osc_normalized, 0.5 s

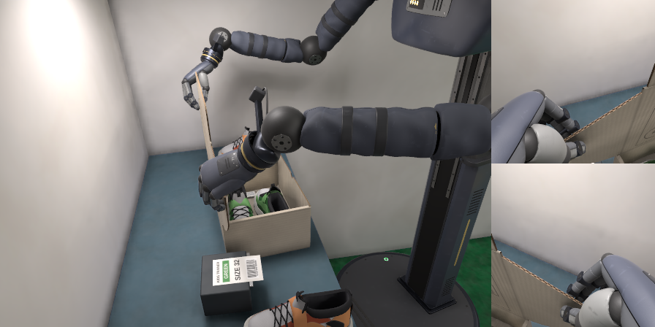R 601 -367 300, 7 47 -88, 99 -13 1, 1, tips 15 37 125, 21 53 126, 4 52 126, -13 52 122, -28 53 110. L 667 101 301, -7 -46 -88, -99 15 0, 1, tips 15 -38 125, 21 -54 126, 4 -54 125, -13 -53 122, -28 -53 109. Base. Camera 788 676 718, -25 -81 -53, -94 34 -8

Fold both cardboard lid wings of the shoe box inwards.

[0.000, 0.000, 0.000, 0.000, 0.000, 0.000, 1.00, 0.026, 0.205, -0.094, -0.005, -0.088, -0.053, 0.005, -0.066, -0.027, 0.009, -0.032, -0.013, -0.001, -0.017, 0.000, 0.000, 0.000, 0.000, 0.000, 0.000, 0.000, 1.00, 0.025, -0.196, -0.106, -0.007, 0.086, -0.048, 0.006, 0.062, -0.029, 0.006, 0.024, -0.012, 0.000, 0.008, 0.000, 0.000, 0.000, 0.000]
